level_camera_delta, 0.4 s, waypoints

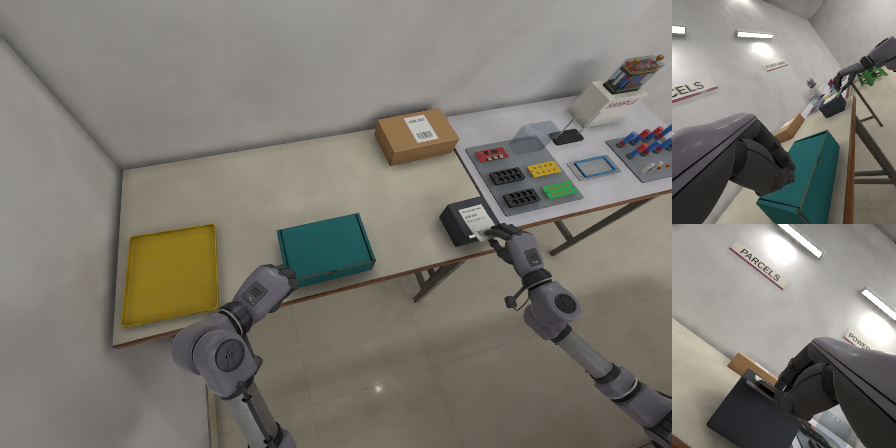R 458 724 371, -23 64 73, -20 -77 61, 0, tips 16 42 124, 21 56 125, 5 56 125, -11 53 122, -29 52 109. L -63 662 202, 31 86 40, -54 50 -68, 0, tips 15 -41 124, 21 -51 126, 5 -50 125, -11 -51 122, -29 -52 109. Base. Camera 1634, 5 88 48, 100 -5 0

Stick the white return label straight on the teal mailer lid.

R507447477500500500500t500508497i499493498m500495498r500498499l500501500 L501501499499500500501t501496499i500502499m500501500r500500500l500499500 B500500500
